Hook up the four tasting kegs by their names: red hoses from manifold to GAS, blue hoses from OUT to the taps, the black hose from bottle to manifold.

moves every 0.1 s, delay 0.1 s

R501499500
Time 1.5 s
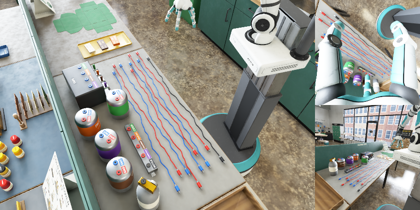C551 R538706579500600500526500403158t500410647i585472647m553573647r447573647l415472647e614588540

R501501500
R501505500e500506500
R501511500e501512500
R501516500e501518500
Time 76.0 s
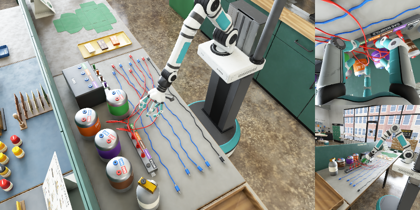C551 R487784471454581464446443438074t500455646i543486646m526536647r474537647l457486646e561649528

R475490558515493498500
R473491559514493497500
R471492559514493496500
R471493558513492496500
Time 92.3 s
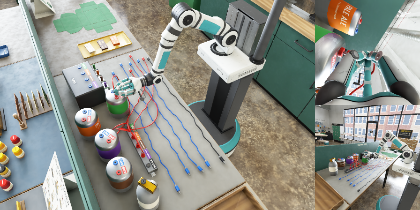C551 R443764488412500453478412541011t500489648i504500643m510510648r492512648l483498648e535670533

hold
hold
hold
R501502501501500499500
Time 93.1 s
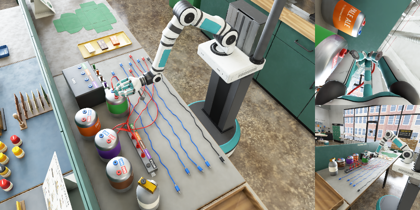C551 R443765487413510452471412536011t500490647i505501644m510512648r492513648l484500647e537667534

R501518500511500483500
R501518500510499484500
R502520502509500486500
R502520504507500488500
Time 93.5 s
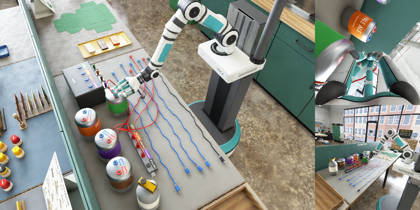C551 R442769486417534455453415523014t500490647i506501644m513514649r498516647l491509642e542661536

R504519505504500491500
R504516508
R502506509
R498490505t500500499i504497502m493496497r495497501l495493505
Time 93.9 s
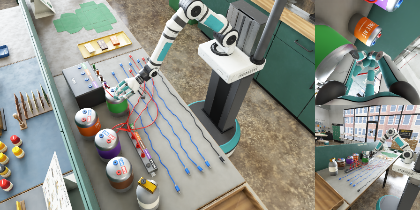C551 R444773486421544457445418517013t500489648i507500645m514512649r501513645l494503642e543660536

R499486500m496497499r498498501l500498502
Rl501500501
R501499500r499499500l501500500
Rm498498498
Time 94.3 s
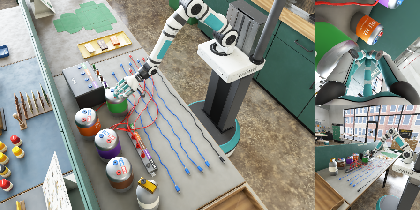C551 R443771487422545457444419518010t500487648i508498646m508511648r494510647l489496647e544658537

Ri502499501
hold
hold
hold
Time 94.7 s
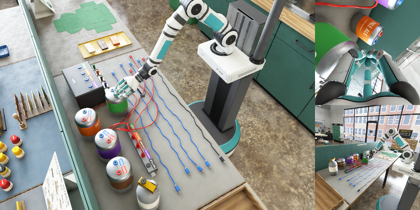C551 R443771487422545457444419518010t500487648i509497646m508511648r493510647l489496647e544658537

hold
hold
hold
hold
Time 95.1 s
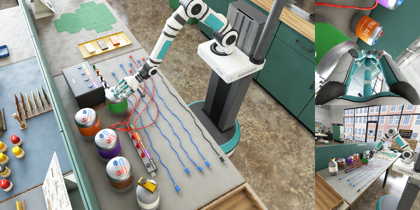C551 R443771487422545457444419518010t500487648i509497646m508511648r493510647l489496647e544658537

hold
hold
hold
hold
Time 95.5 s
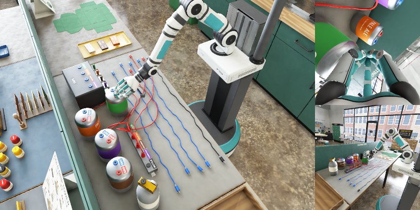C551 R443771487422545457444419518010t500487648i509497646m508511648r493510647l489496647e544658537

hold
R504494504503499500500t500501499i502499501m499499499r499500500l499500500
R507489507507498501500t500497499i506498501m502502499r497503500l496499500
R509488509512495501500t500494499i509497500m504505499r495506499l493498499
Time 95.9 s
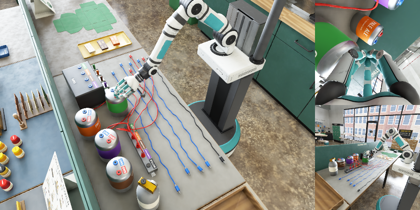C551 R443770487422546458444419516010t500487648i510497646m508511648r493510647l489496647e545657537

R510490510518493501500t500491499i511496500m506507499r494508499l490497499
R510493513522491501500t500489500i512496500m507509500r493510500l489496500
R510496514523490500500t500489500i512496501m507510501r493510501l488496501
R509499516523489499500t500488500i512496500m507510500r493510500l488496500
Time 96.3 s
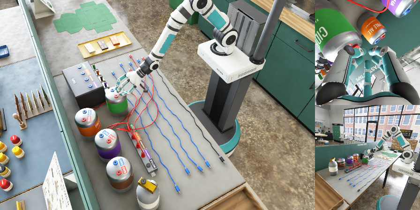C551 R447766492425555463445417489027t500478647i520494646m512517646r488517646l480494646e551651540

R509501516522488498500t500488500i512496500m507510500r493510500l488496500
R509503517522487497500t500488500i512496500m507510500r493510500l488496500
R508504517521486497500t500489500i512496500m507510500r492510500l488496500
R507506517520485496500t500491500i509497500m506508500r494508500l490497500
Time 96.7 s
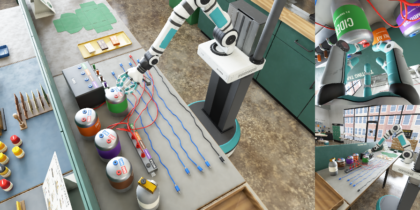C551 R451767499433568471449429452055t500464647i533489647m520528646r480528646l467489646e555647543

R507507517520484495500i506498500l494498500
R506507516519484494500m502503500
R506507516518483494500
R506508516517482493500
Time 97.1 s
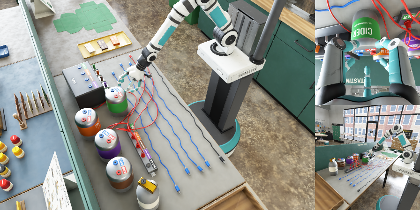C551 R455771506444580479460452422073t500455647i542486647m526536646r474536646l458486646e555647544

R505509516516481492500
R505510516515480491500
R505510515513480491500
R505510514512480491500
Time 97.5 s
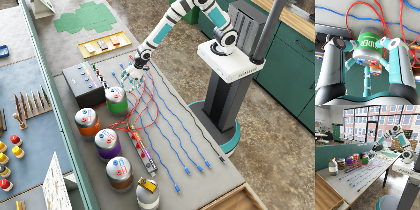C551 R458776513460591486482477404074t500455647i542486647m526536646r474536646l458486646e552648545

R505511515512479490500
R505512514511478490500
R504513513509478489500
R504513513508479489500
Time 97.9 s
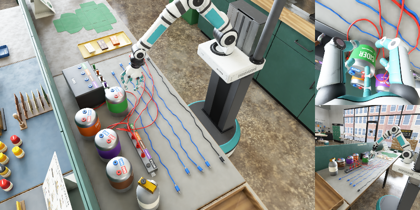C551 R460781519477597493512495401074t500455647i543486647m526536646r474536646l458486646e547652546

R504513512507479489500
R503512509505482490500
R502511505503486492500
R501509503501491495500
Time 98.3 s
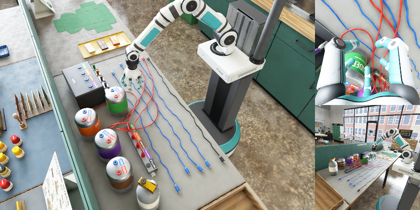C551 R462787524495600499541501409074t500455647i543486647m526536646r474536646l458486646e540659545

R501507502500496498500
R501503502
hold
R501499501
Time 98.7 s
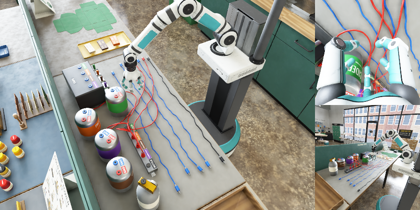C551 R462791524500600499549499413074t500455647i543486647m526536646r474536646l458486646e537662545

hold
R500501502500499500500t500502500i498501500m499499500r501499500l501501500
R497510509501494500500t500505500i495502500m497496500r503496500l504502500
R493522516501489500500t500505500
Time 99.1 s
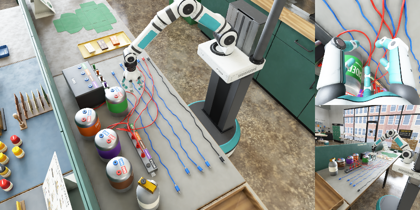C551 R462791525500600500551500414073t500456647i542486647m526536646r474536646l458486646e537662545

R491532520500486500500t500505500i495501500m497496500l504501500
R490537522500484501500t500505500i495501500m497496500r503496500l505501500
R491538521500484501500t500505500i495501500m497496500
R492535518500486500500t500505500i495502500m497496500r503497500l504501500
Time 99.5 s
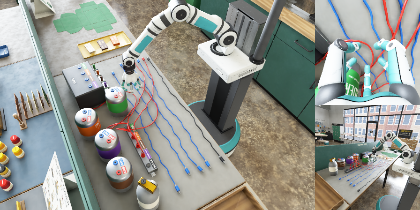C551 R458806534500600500569500427061t500462647i536488647m522531646r477531646l463488646e530671548

R495529513500491500500t500505500i495502500m497496500r503496500l504501500
R499522506500496501500t500505500i495502500m497496500l504501500
R500514502t500505500i495502500m497496500r502496500l504501500
R501508501t500505500i495502500m497496500r503496500l504502500
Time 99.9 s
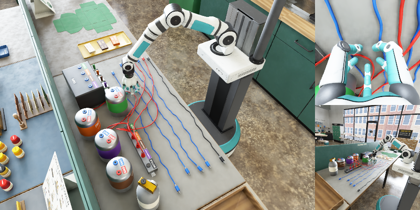C551 R456819538500600500577500436049t500468647i530490647m519527646r480527646l467489646e524680549

R501504501t500505500i495502500m497496500l504502500
Rt500505500i495501500r503497500l504502500
R501503500t500505500i495501500m498496500r503497500l504501500
Rt500505500i495501500m498496500r503496500l504501500
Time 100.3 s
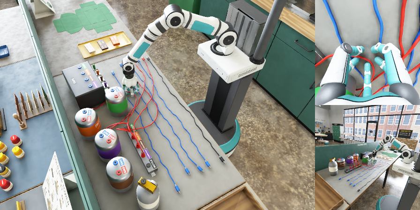C551 R455819538500600500577501436040t500474647i526492647m516523646r483524646l472491646e524682550

Rt500505500i495501500m497496500l504501500
Rt500505500i495501500m497496500r502496500l504501500
Rt500505500i495501500r502496500l504501500
Rt500505500i495501500m497496500r502496500l505501500
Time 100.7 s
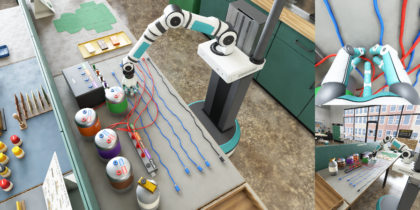C551 R455819538499600501577501436030t500480647i521493647m514519646r485520646l476492646e524682549

Rt500505500i495502500r502496500
Rt500505500i495502500m497496500r503496500l505501500
Rt500505500i495502500m497496500r503496500l505502500
Rt500505500i495502500r503496500
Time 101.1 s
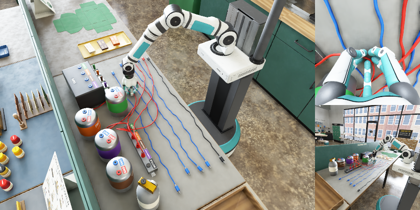C551 R455819538499600501577501436020t500485647i515495647m511515646r488517646l480493647e524682549

Rt500506500i495501500m497496500r503496500l505502500
Rt500506500i495501500m497496500r503496500l506501500
Rt500507499i495502499m497496500r503495499l506501499
Rt500508499i494502500m497495500r504494499l508501499
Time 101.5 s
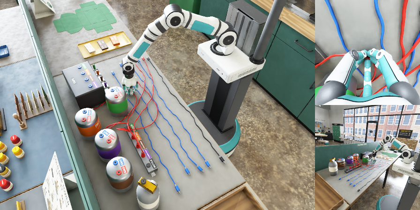C551 R455819539499600501577501436013t500488648i511497647m508512647r490514648l482496648e524681549

Rt500509498i492502501m496495499l503500498
Rt500504498i492502501m495494499r504493499
R505502500i490502499m494492501r502496498
R506498501m494491499
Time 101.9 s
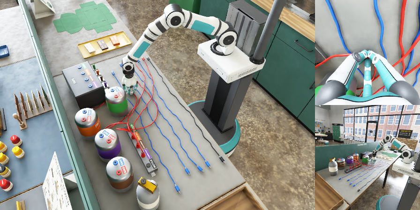C551 R455818539499600501577501436011t500489650i507497651m507510649r491513649l482496648e524681549

R508488502m493491498
R509477503t500512494i489505494m494490493r507491495l509502496
R508467504t500520489i477509486m488480484r513483488l520505489
R508462504t500527483i466512475m482471473r519475478l529508480
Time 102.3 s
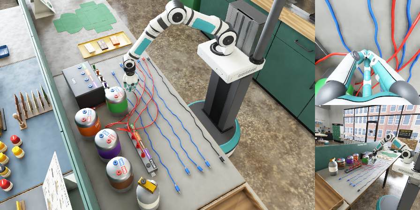C551 R458812539499600500577501436007t500488649i507497651m504508651r492511648l483496647e527676550

R507460503t500527481i464512472m481470471r519474476l530508478
R506459502t500526482i465511473m481470472
R505459501500503499500r518477478
R504459501500506499500t500524483l526506480
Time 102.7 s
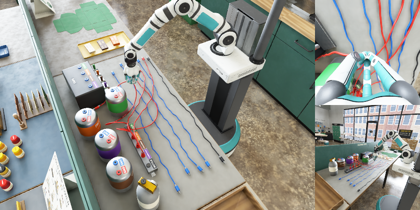C551 R460794540499600500576501435001t500492648i506499650m503508650r493506646l487498645e534664552

R503460501500507500500
R502460500500507500500
R501459499500507500500
R499459499500507500500
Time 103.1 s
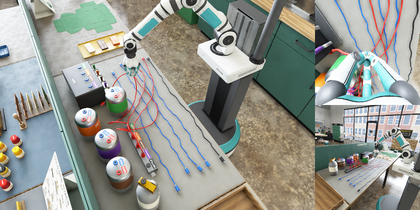C551 R461774540499600500568501427001t500492648i506499650m503508650r494506646l487498645e545653553

R498460499500506500500
R498460498500506499500
R497460497500507499500
R496460497500507500500r518478478
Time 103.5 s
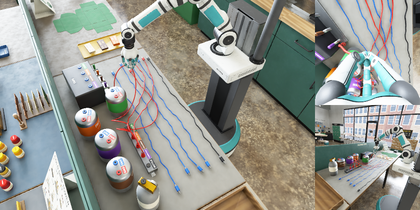C551 R460758539500600500561500421001t500492648i506499650m503508650r494506646l487498645e549649554

R495460497500506500500
R495460497500506500500
R493461497500506500500
R492461496500506500500
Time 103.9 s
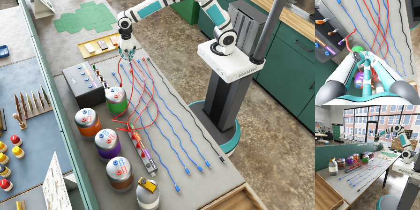C551 R458741538500600501553501415001t500492648i506499650m503508650r494506646l487498645e553646554

R493467496
R494473497
R496481498
R498488498
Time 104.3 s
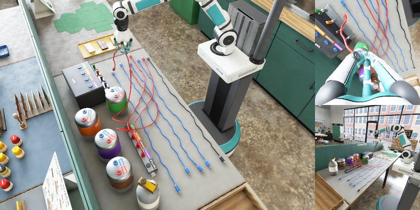C551 R454728536500600501549501413001t500492648i506499650m503508650r494506646l487498645e553646554

R499494499
hold
hold
hold
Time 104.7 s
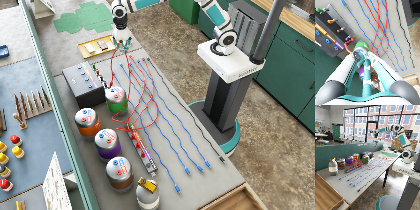C551 R454726535500600501550500413001t500492648i506499650m503508650r494506646l487498645e553647553

hold
hold
hold
R501499501
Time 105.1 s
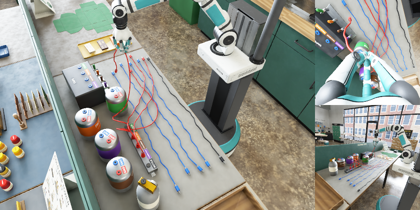C551 R454726535500600501550500413001t500492648i506499650m503508650r494506646l487498645e553647553

hold
hold
hold
hold
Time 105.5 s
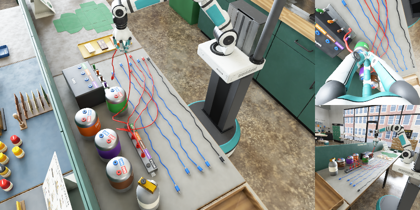C551 R454726535500600501550500413001t500492648i506499650m502508650r494506646l487498645e553647553

hold
hold
hold
hold
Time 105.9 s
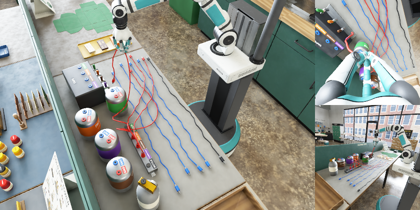C551 R454726535500600501550500413001t500492648i506499650m502509650r494506646l487498645e553647553

hold
hold
hold
hold
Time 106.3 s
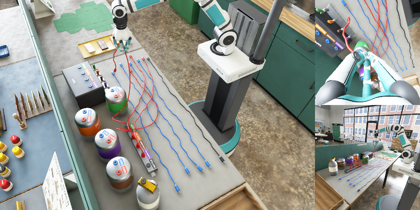C551 R454726535500600501550500413001t500492648i506499650m502509650r494506646l487498645e553647553

hold
hold
hold
hold
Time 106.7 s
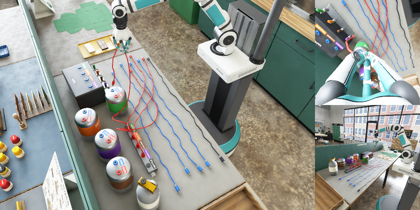C551 R454726535500600501550500413001t500492648i506500650m502509650r494506646l487498645e553647553

hold
hold
hold
hold
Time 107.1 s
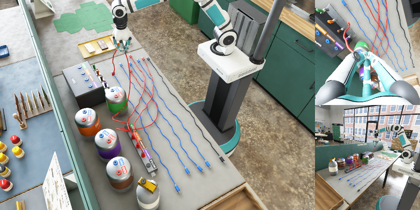C551 R454726535500600501550500413001t500492648i506500650m502509650r494506646l487498645e553647553

hold
hold
hold
hold
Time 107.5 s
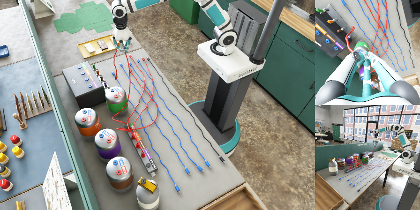C551 R454726535500600501550500413001t500492648i506500650m502509650r494506646l487498645e553647553

hold
hold
hold
hold
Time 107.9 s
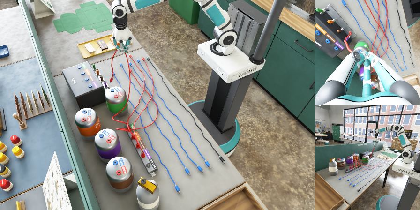C551 R454726535500600501550500413001t500492648i506500650m502509650r494506646l487498645e553647553

hold
hold
hold
hold
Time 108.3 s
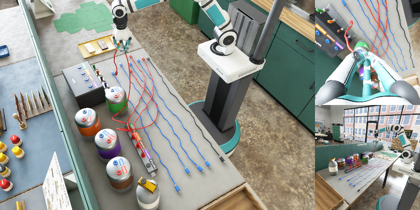C551 R454726535500600501550500413001t500492648i506500650m502509650r494506646l487498645e553647553

hold
hold
hold
Rl526506481
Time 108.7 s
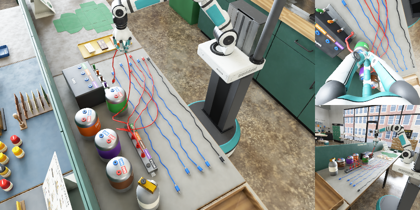C551 R454726535500600501550500413001t500492648i506500650m502509650r494506646l487498645e553647553

hold
hold
hold
hold
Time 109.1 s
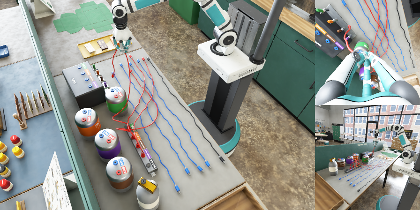C551 R454726535500600501550500413001t500492648i506500650m502509650r494506646l487498645e553647553

hold
hold
hold
hold
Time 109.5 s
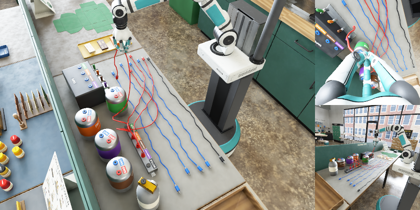C551 R454726535500600501550500413001t500492648i506500650m502509650r494506646l487498645e553647553

hold
hold
hold
hold
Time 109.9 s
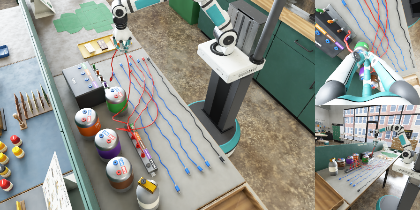C551 R454726535500600501550500413001t500492648i506500650m502509650r494506646l487498645e553647553

hold
hold
hold
hold
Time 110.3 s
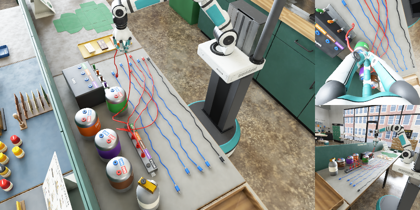C551 R454726535500600501550500413001t500492648i506500650m502509650r494506646l487498645e553647553

hold
hold
hold
hold
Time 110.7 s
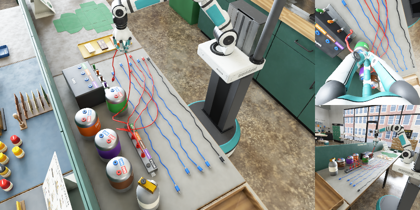C551 R454726535500600501550500413001t500492648i506500650m502509650r494506646l487498645e553647553

hold
hold
hold
hold
